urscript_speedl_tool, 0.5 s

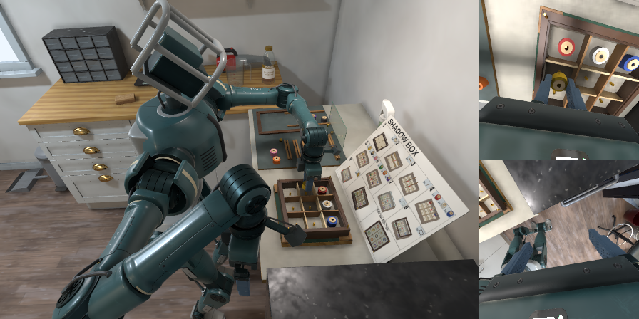R -7 524 285, 0 100 1, -17 1 -99, 110. L 204 748 691, -1 100 0, 2 0 -100, 29. Base. Camera 834, -3 67 74, 100 5 0

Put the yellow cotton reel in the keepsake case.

speedl(in_tool([0.000, 0.000, 0.000, 0.00, 0.00, 0.00]), a=5) # right
rq_move(0) # right
speedl(in_tool([0.002, -0.001, 0.048, 0.00, 0.02, -0.02]), a=5) # left
rq_move(255) # left
set_base([0.000, 0.000, 0.000])
